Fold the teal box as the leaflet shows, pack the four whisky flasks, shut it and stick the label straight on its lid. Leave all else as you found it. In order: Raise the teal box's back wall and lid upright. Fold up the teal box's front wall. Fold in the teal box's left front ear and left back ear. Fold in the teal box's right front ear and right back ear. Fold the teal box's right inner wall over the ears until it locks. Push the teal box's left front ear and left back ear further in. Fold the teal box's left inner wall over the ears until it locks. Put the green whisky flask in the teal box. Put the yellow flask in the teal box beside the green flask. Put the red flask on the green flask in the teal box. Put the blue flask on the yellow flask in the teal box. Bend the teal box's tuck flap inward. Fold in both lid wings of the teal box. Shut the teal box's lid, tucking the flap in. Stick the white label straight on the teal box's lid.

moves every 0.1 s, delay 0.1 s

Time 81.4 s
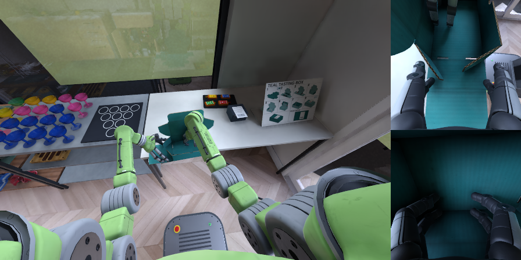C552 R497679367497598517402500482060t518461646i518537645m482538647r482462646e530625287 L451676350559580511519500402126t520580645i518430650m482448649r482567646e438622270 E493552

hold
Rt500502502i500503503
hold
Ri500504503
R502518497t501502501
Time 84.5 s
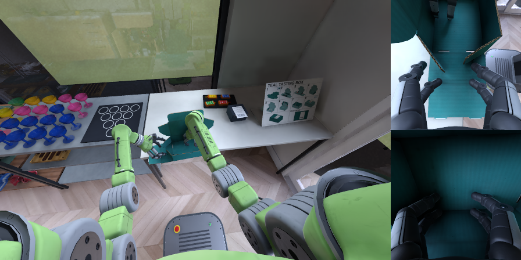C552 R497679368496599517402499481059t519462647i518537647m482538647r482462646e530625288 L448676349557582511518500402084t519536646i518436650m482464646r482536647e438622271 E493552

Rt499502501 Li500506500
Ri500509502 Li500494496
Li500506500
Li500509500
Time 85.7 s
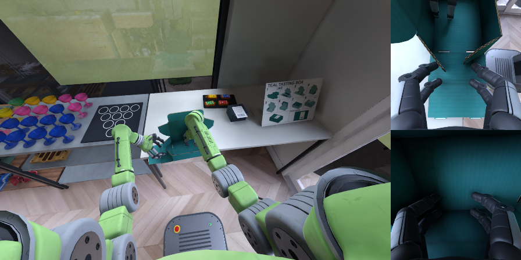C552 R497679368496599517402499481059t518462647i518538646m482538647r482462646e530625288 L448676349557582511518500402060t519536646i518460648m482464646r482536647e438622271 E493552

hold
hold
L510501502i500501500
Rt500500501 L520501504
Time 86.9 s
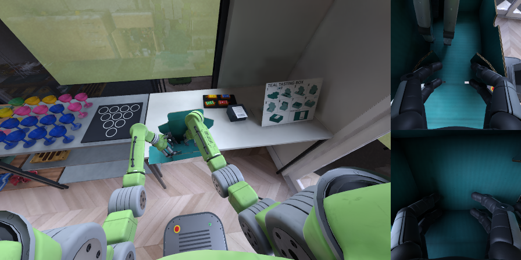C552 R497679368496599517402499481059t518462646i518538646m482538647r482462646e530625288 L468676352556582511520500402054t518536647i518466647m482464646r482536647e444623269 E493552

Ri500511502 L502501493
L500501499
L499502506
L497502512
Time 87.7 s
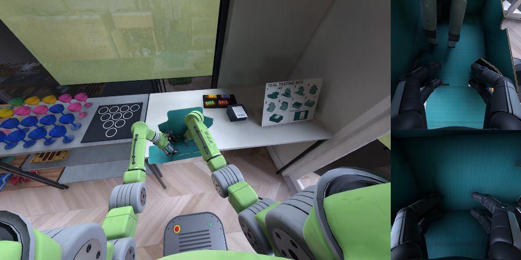C552 R497679368496599517402499482059t519463646i518538646m482538647r482462646e530625288 L468676355557582511519500402054t519536646i518465647m482464646r482536647e444622272 E493552

Rt500499501 L500501502t501500499i500501499
Lt500501500i500496500
L497501500500500500500t499499502i500501501m500503500r500497500
L482501493t499493502i500506501m500508500r500492500
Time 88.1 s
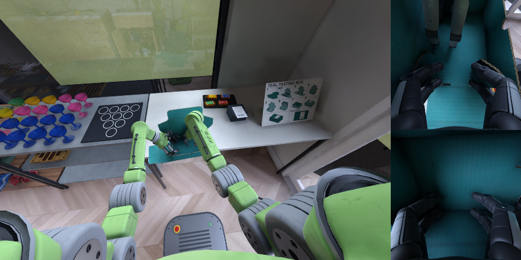C552 R497679368496598517402499482059t519463647i518538646m482538647r482462646e530625288 L468676355556582511520500402051t520536645i518469645m482464646r482536647e444622272 E493552

L465500485t499489501i500510501m500512500r500488500
L457500484500501500500t499489500i500505501m500512500r500488500
Rt499498501 L459499487503504500500t500495500i500504500m500505500r500495500
L469498485509512499500t500495500i500503500m500505500r500495500
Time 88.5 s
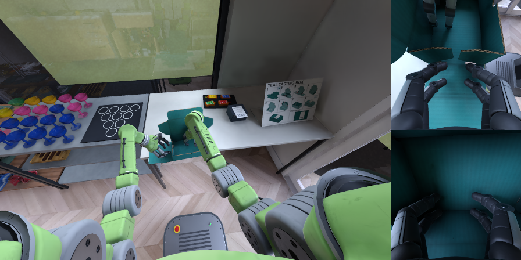C552 R497679368496599517402500482059t519463647i518538646m482538647r482462646e530625288 L453675349557582512518502402032t518525646i518476647m482475647r482524647e441622269 E493552

L481496482514519499500t500488496i500520493m500518494r500482493
L488495480517522499500t500498500i500502500m500502500r500498500
L490496480518523499500t500493498i500511497m500511497r500489497
Rt500498501 L491497480519524499500t500504502i500492503m500493503r500508503
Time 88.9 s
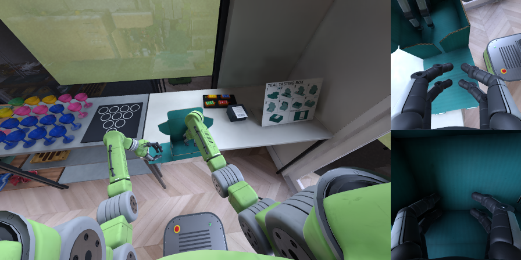C552 R497679368496599517402499482059t518463647i518538646m482538647r482462646e530625288 L445673341561578514491524403016t518518645i518486644m482484645r482515644e438624263 E493552

Ri500512503 L493498481520524500500
L495501482521522500500
Rt500498501 L497503482521522499500r500503501
L498503483521522499500
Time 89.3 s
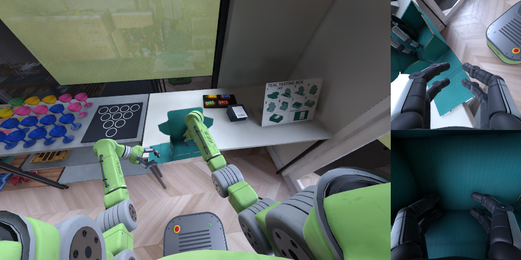C552 R497679368496599517402499482059t518462647i518537647m482538647r482462646e530625288 L442672332567573515460552425024t518520646i518480646m482480647r482521646e438627257 E493552

Ri500513502 L498503484522521500500t500501500
L498504483522521500500
L498504484521521500500
L498507486518519500500
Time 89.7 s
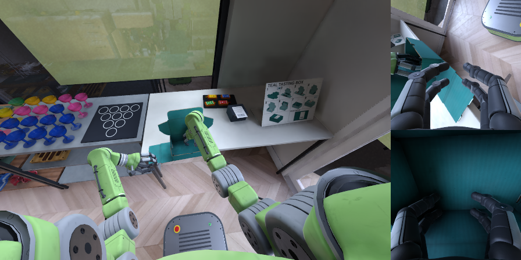C552 R497679368496598517402499482059t518462647i518537647m482538647r482462646e530625288 L441673324572567517442572462025t518521646i518480646m482479647r482521647e440630251 E493552

L498513490514515500500
Ri500514501 L499521496508509500500
L500525500503503500500
Rt500498500 L500518502
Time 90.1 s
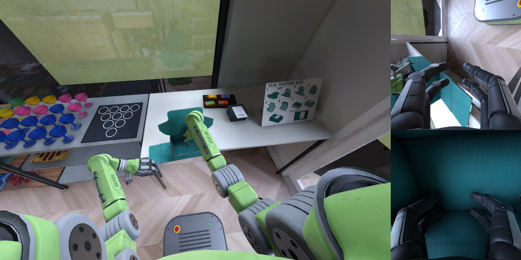C552 R497679368496598517402499482059t518462647i518538647m482538647r482462646e530625288 L441680320575564515437577488025t518521646i518480646m482479647r482521647e440633250 E493552

hold
hold
hold
Ri500514502
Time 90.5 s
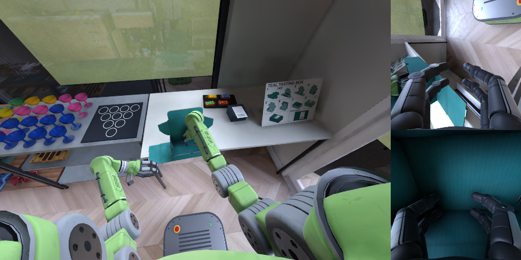C552 R497679368496598517402499482060t519462646i518538646m482538647r482462646e530625288 L440683320575564515437577488025t518521646i518480646m482479647r482521647e439634250 E493552

hold
Rt499497501 L500500500
hold
Le499504501
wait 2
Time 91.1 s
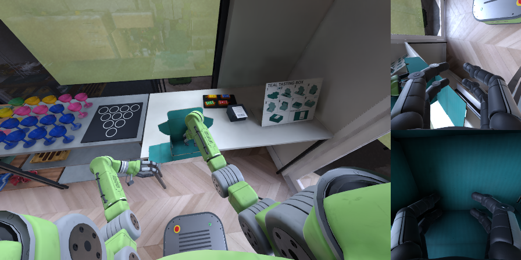C552 R497679368496598517402499482060t518462646i518538646m482538647r482462646e530625288 L440683320575564515437577487025t518521646i518480646m482479647r482521647e440635250 E493552

L498501510
Rt500497502i500515502 L495501519500501500500
L494500523
L495498521499501501500
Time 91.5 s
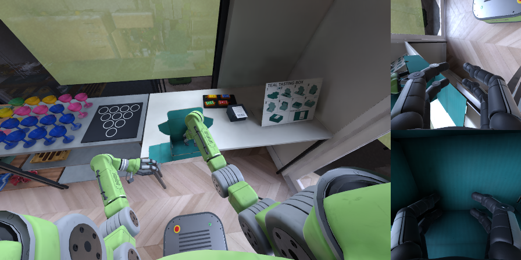C552 R497679368496598517402499482059t518462646i518538646m482538647r482462646e530625288 L439683324575564515437577488025t518521646i518480646m482479647r482521647e437634253 E493552

L499484514498500506500
L504469508498500511500e507493499
L510464508498500513500e509493498
L513465511498500514500
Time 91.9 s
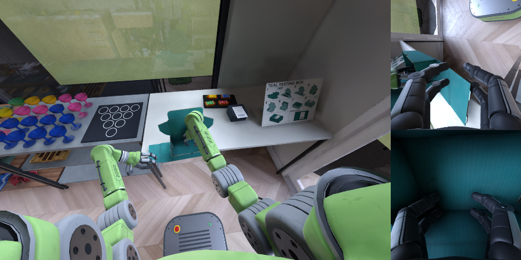C552 R497679368497599517402500482059t518462647i518538646m482538647r482462646e530625288 L439676329570571513431571487025t518521646i518480646m482479647r482521647e437632257 E493552

Rt500496500 L516468515497500513500
L519470518497500512500r500498499
L522473520497500513500
L525477520498501513500r500497499
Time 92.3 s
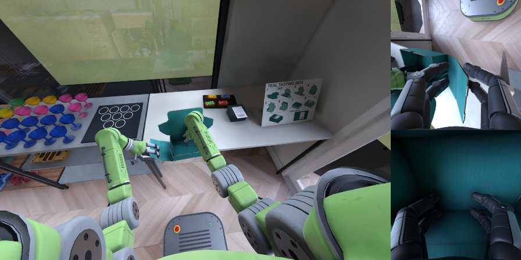C552 R497679368496599517402500482060t518462647i518538646m482538647r482462646e530625288 L445662335554584510418555484025t518521646i518480646m482479647r482523647e440627260 E493552

L529481519498501512500t500499500
Ri500516502 L532485517497500512500
L535489514497500513500
Re501507495 L535492510498500512500t500499500r500498499e518486510
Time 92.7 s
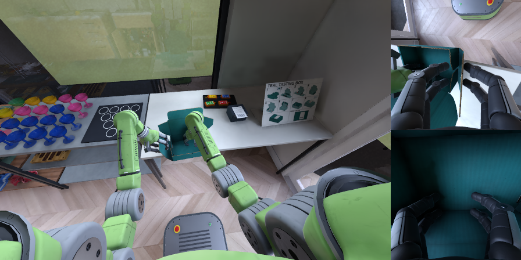C552 R497679368496599517402499482060t519462646i518538646m482538647r482462646e530625288 L457653343536593506409537483026t518522647i518480646m482479647r482522647e445621267 E493552

L522496505499500508500
L504500502500500502500r500498499
Ri500516502 L482503502501500495500
L464503502501500491500
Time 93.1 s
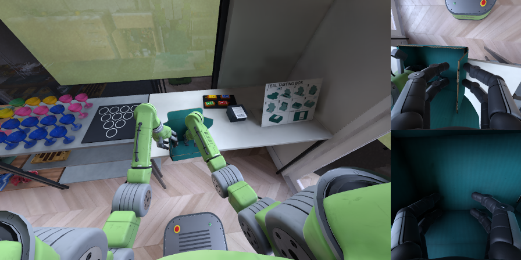C552 R496680368496598517402499482060t519462646i518538646m482538647r482462646e530626288 L465652345524597505405525482025t518521647i518480646m482479647r482521646e449618270 E493552

L456503502502500490500r500499500
Rt500496502 L456503502502500491500
L457504501502500491500r500500501
L458506501502500490500
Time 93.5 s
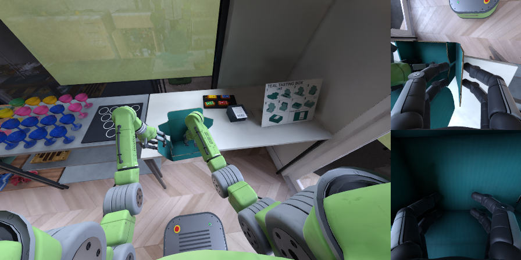C552 R497680368496599517402499482060t519462646i518538647m482538647r482462646e530626288 L449653345538592507409538483025t518521647i518480646m482479647r482520646e442618270 E493552

L460512501501500490500r500501500
Rt499495501 L462517500501500491500
L468525499502500492500
L475532498502500493500
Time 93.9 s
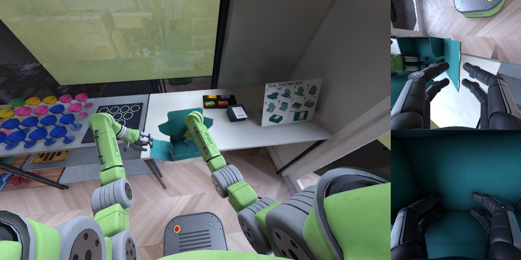C552 R497680368496599517402500482059t519463647i518538647m482538647r482462646e530626288 L432657345551585509416552484025t518521647i518480646m482479647r482521646e432618272 E493552

L485538498501499494500
L494538500501499495500
Rt500495500i500517501 L499524501
L500508501
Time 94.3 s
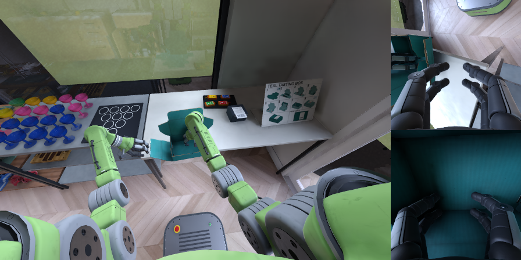C552 R497680368496599517402499482059t518462647i518538647m482538647r482462646e530626288 L425672344560579511422561485025t518521647i518480646m482479647r482521646e427624273 E493552

hold
L501501500500500500500
hold
L503500501
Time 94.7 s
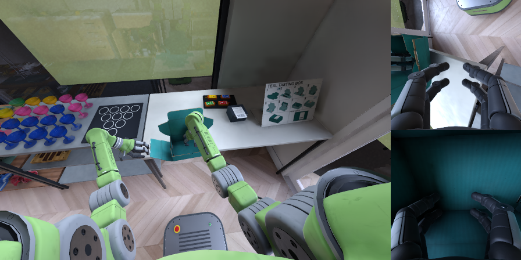C552 R497680368496599517402499482060t518462646i518538646m482538647r482462646e530626288 L424674344561579511423562485025t518521647i518480646m482479647r482521646e427625272 E493552

L515497503
Ri500518501 L527493505500499500500
L532490506
L531487506500499500500
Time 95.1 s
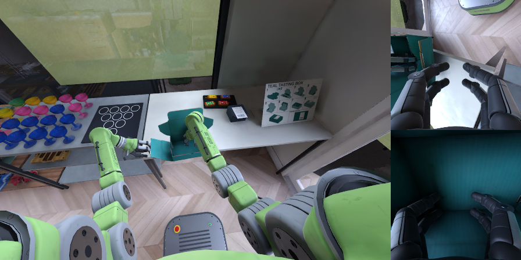C552 R497680368496599517402499482060t518462646i518537646m482538647r482462646e530626288 L431672345560579512423562485025t518521647i518480646m482479647r482521646e431625271 E493552

L531486507
Ri500518502 L531487507i500499500
Rt499496502 L532490507
L532493507
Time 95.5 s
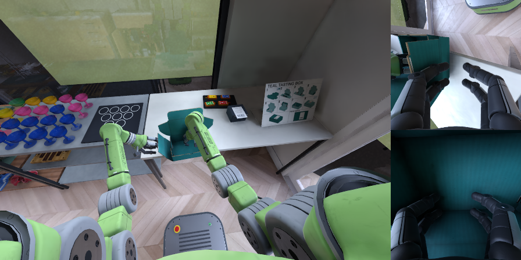C552 R497680368496599517402499482060t518462646i518538646m482538647r482462646e530626288 L444666347560579513423561484025t518521647i518480646m482479647r482521646e436625269 E493552

L528497507
L522500506
Rt500495501 L517502505
L514503504499500501500
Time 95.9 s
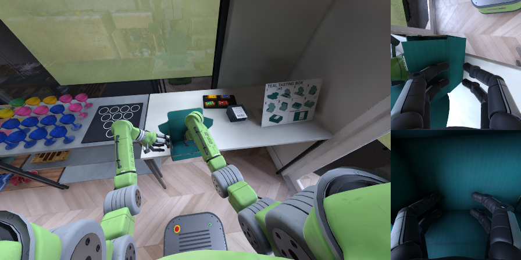C552 R497680368496599517402500482059t518463647i518538647m482538647r482462646e530626288 L456664350560579512423561484025t518521647i518479646m482479647r482521646e440625269 E493552

Rt500495501 L513504504499500503500i500497501
Ri500519501 L513506504499500505500i500494502m500495501
L512507503497500509500i500492503m500493502
Rt500496500i500520501 L509507503496500513500i500490504m500491503
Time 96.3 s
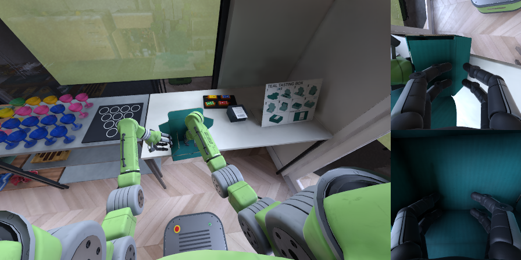C552 R497680368496598517402500482059t518461647i518537647m482538647r482462646e531626288 L461664351557581512420558484020t518521647i518485644m482485644r482521646e442625270 E493552

L507507503496500515500i500490505m500490504e510501503
Ri500520501 L505506502497500516500i500492503m500493503e510501504
L504505501497500516500e510498504
L503504502497500515500e511496505
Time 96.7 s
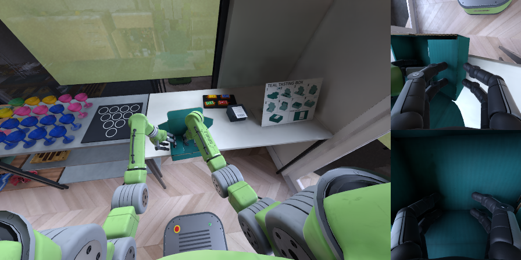C552 R496679368496598517402499482060t518463646i518538647m482538647r482462646e530626288 L463665351539592508410540482029t518521647i518475648m482476648r482521646e446624272 E493552

L503504502496500515500i500501500m500501500e511496506
L503504501496500515500i500504499e511497507
L504506501497500515500i500505498m500503499e512497507
L503508501497500514500i500505498m500503499e512498506
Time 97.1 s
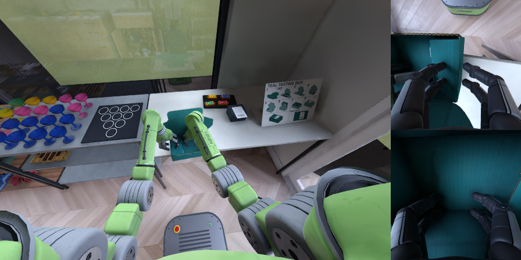C552 R497679368496598517402499482060t518463646i518538647m482538647r482462646e530626288 L464667352518598504404518481030t518521647i518475648m482475648r482521646e451622275 E493552

Rt500494501 L503511502497500511500i500504499m500503499e509500505
Re501506495 L502514501498500507500i500503500m500503499e507504504
L502517501499500504500i500503500
L501519501
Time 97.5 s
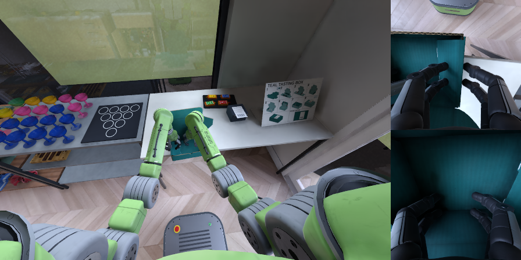C552 R496679368496598517402499482060t518463646i518539647m482538647r482462646e530625288 L465670352502600500402502480026t518521647i518478646m482478647r482521646e454622277 E493552

Rt500493501 L500520501m500502500
L499519501
Ri500518501 L499512501
hold
